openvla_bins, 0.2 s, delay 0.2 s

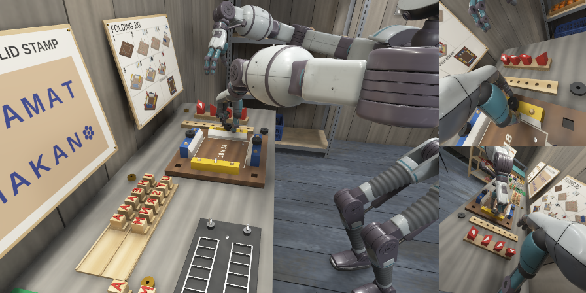R -6 -349 1147, -2 87 49, -35 46 -82, 119, tips 22 -35 139, 30 150 140, 6 151 141. L 34 -83 970, -1 87 49, 55 42 -72, 26, tips 22 -25 153, 22 -90 154, 9 -54 93. Camera 479, 1 -87 -50

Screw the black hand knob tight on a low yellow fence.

128 128 128 128 128 128 255 128 128 128 128 128 128 128 128 128 128 128 128 128 128 128 40 128 126 128 128 129 128 128 128 128
